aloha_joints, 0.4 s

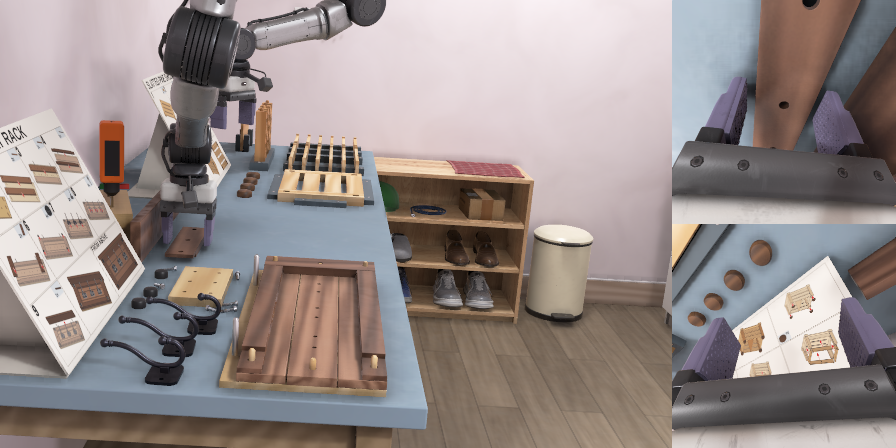R joints -41 34 -14 125 15 -76 60, 130 -291 179, 0 0 -100, 50 87 0, 94. L joints 9 29 -85 88 13 -61 -11, 157 127 21, 0 0 -100, 100 0 0, 63. Torso joints 761. Base. Camera -96 1657 462, -1 -97 -25, -100 0 6
[0.165, 0.505, -1.488, 1.535, 0.232, -1.058, -0.192, 0.67, -0.709, 0.594, -0.246, 2.181, 0.262, -1.325, 1.045, 1.00, 0.761, 0.000, 0.000, 0.000]

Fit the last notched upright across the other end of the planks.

[0.162, 0.494, -1.488, 1.504, 0.230, -1.037, -0.195, 0.25, -0.709, 0.594, -0.245, 2.181, 0.263, -1.324, 1.045, 1.00, 0.761, 0.000, 0.000, 0.000]
